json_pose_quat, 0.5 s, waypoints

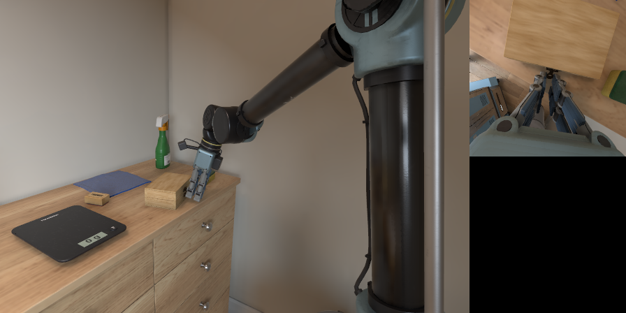R 870 197 33, 12 24 -96, 90 -44 0, 13. Camera 54 321 401, 92 -28 -28, -28 -96 6
{"arm": {"position": [0.870, 0.197, 0.033], "rotation": [0.072, -0.842, -0.522, -0.118], "gripper": 0.013}}

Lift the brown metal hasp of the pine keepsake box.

{"arm": {"position": [0.870, 0.196, 0.037], "rotation": [0.032, -0.848, -0.526, -0.051], "gripper": 0.012}}
